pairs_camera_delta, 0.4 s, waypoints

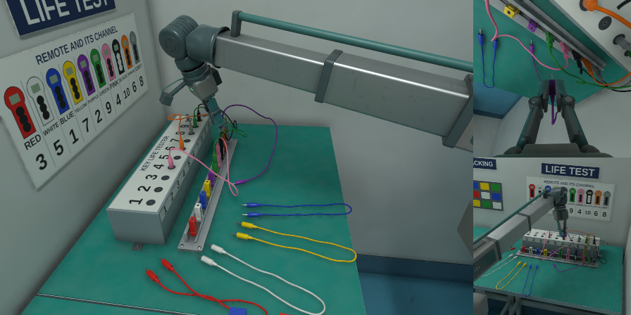R -51 -99 828, 31 71 63, -48 -46 75, 10. Base. Camera 538, -4 -85 -53

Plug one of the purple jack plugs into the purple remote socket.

position x=-27 y=+67 z=-30 rotation rx=+9.6 ry=-15.7 rz=-24.5 grip=-10 | base forward=+0 left=+0 turn_left=+0.0
